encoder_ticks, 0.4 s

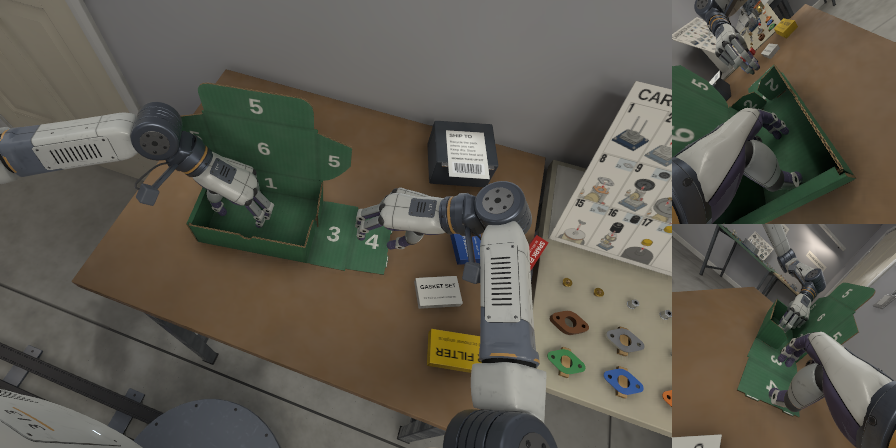R joints 48 47 -42 72 118 -86 -83, 543 -245 851, -3 37 -93, -8 92 37, 43, tips 15 18 124, 23 76 125, 6 76 126, -10 40 66, -21 39 60. L joints 64 33 -75 95 85 -58 -29, 517 20 817, 1 -1 -100, -12 99 -1, 62, tips 15 -7 124, 24 -84 126, 6 -84 125, -10 -40 66, -21 -39 59. Torso joints 633. Camera 189 -283 1513, 47 16 -87, 34 -94 1
2589,2578,1572,2866,3387,1070,1108,43,15,18,124,23,76,125,6,76,126,-10,40,66,-21,39,60,2776,2419,1191,3126,3015,1393,1722,62,15,-7,124,24,-84,126,6,-84,125,-10,-40,66,-21,-39,59,633

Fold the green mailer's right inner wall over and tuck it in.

2589,2571,1572,2847,3385,1064,1090,43,15,18,124,23,76,125,7,76,125,-10,40,66,-21,38,61,2759,2418,1187,3111,3017,1406,1703,45,16,-19,123,23,-79,125,6,-79,124,-10,-40,61,-20,-40,55,632
